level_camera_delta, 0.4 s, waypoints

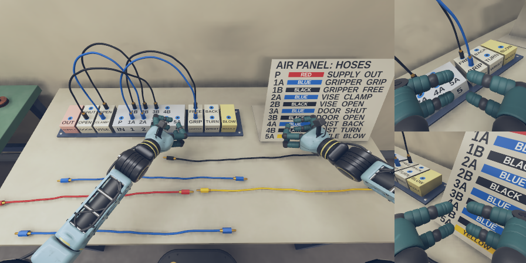R 313 530 405, -40 36 84, 86 -17 49, 16, tips 19 -17 109, 19 16 109, -19 16 109, -19 -16 109. L -76 531 412, 42 30 86, 84 23 -49, 16, tips 19 16 109, 19 -16 109, -19 -16 109, -19 16 109. Base. Head 0 54. Camera 643, 0 81 58, 100 0 0

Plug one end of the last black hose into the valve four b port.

R530510481470503444499t500500500i500501500m500499500r500500500 L504511473479512545501t500500500i500499500m500500500r500500500 B500500500
